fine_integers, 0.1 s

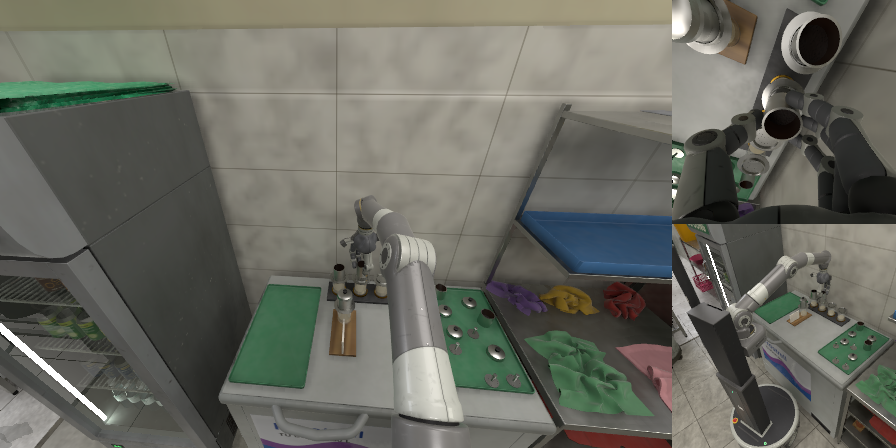R 799 -136 182, 3 1 -100, 100 7 3, 47, tips 0 -38 176, 30 10 178, 0 33 178, -30 16 179. Base. Camera 28 138 902, 83 -17 -54, -20 -98 0
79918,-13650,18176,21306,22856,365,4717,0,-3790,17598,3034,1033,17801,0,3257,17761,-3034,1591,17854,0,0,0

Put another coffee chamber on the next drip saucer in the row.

80024,-13619,17777,21274,22825,246,3226,0,-2803,17401,3034,582,17630,0,3001,17698,-3034,834,17647,1,0,-5
